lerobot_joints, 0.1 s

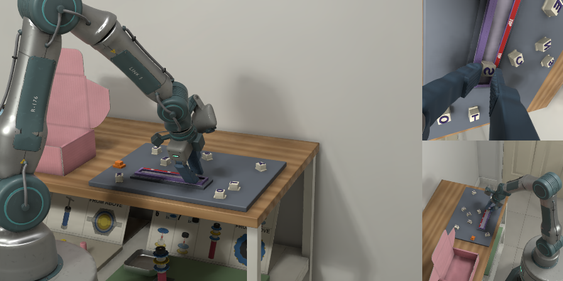R joints 46 11 127 39 23 23, 420 -311 48, 45 -10 -89, 87 -20 46, 19. Torso joints 68. Base. Camera -1210 -671 739, 92 18 -34, 18 -98 -2
{"j1.pos": 45.6, "j2.pos": 11.4, "j3.pos": 127.0, "j4.pos": 39.4, "j5.pos": 22.7, "j6.pos": 22.9, "grip.pos": 21, "t1.pos": 67.8, "forward.pos": 0.0, "left.pos": 0.0, "turn_left.pos": 0.0}

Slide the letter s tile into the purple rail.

{"j1.pos": 45.2, "j2.pos": 11.4, "j3.pos": 127.4, "j4.pos": 39.5, "j5.pos": 22.4, "j6.pos": 23.1, "grip.pos": 27, "t1.pos": 67.8, "forward.pos": 0.2, "left.pos": 0.0, "turn_left.pos": 0.0}
